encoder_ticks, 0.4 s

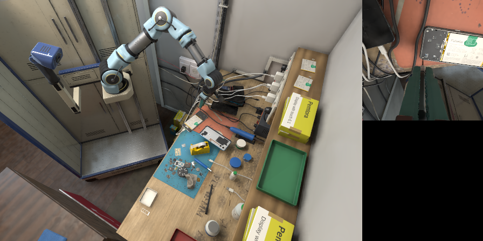R joints -2 50 -49 97 -137 -68 -4, 617 -367 73, -12 19 -97, -86 -51 1, 7. Torso joints 589. Camera 317 -1052 970, 14 56 -82, 96 -28 -3
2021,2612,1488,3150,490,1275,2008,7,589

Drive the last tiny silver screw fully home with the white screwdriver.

2009,2605,1448,3210,594,1297,2273,0,590
